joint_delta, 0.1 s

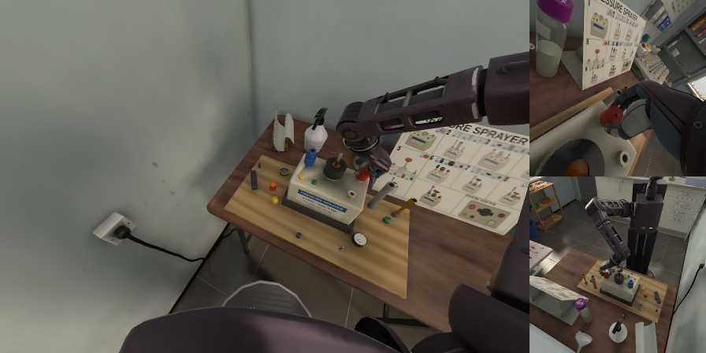R joints 121 28 -144 104 92 -81 153, 482 -240 195, 0 0 -100, 1 -100 0, 25, tips 13 20 104, 20 58 105, 5 57 104, -8 36 47, -18 34 43. Torso joints 650. Base. Camera 124 7 612, 59 8 -80, 12 -99 0

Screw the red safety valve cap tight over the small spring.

R500500500500500499494485t501507498i499496498m500498499r500500500l500501500
